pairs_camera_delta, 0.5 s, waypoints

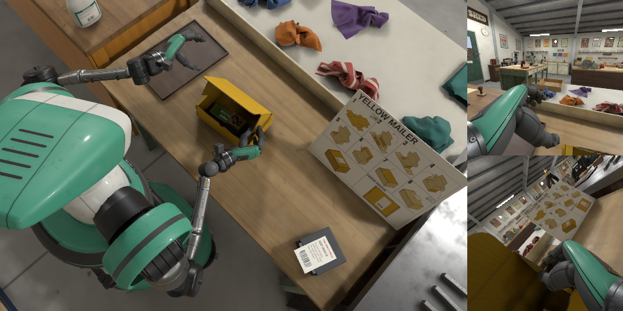R 78 -90 1156, 29 -81 50, 95 31 -5, 0, tips 15 38 124, 20 53 125, 4 52 125, -12 55 120, -26 50 109. L -110 -329 1101, 70 7 71, -15 99 5, 76, tips 15 -1 124, 21 -92 125, 4 -92 125, -12 -93 122, -27 -94 107. Base. Camera 1183, 5 -34 -94

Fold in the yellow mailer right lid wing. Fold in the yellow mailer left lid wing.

R: position x=+0 y=+1 z=+4 rotation rx=-0.1 ry=-0.4 rz=-0.2 grip=+1 thumb thumb_x=+2 thumb_y=+17 thumb_z=-7 index index_x=+0 index_y=-11 index_z=-4 middle middle_x=+1 middle_y=-7 middle_z=-3 ring ring_x=+0 ring_y=+0 ring_z=+0 little little_x=-9 little_y=+2 little_z=+0 | L: position x=+98 y=+33 z=-56 rotation rx=+12.8 ry=-20.1 rz=+24.6 thumb thumb_x=+0 thumb_y=+1 thumb_z=+0 index index_x=+0 index_y=+0 index_z=+0 middle middle_x=+0 middle_y=+0 middle_z=+0 ring ring_x=+0 ring_y=+0 ring_z=+0 little little_x=+0 little_y=-1 little_z=+0 | base forward=+0 left=+0 turn_left=+0.0
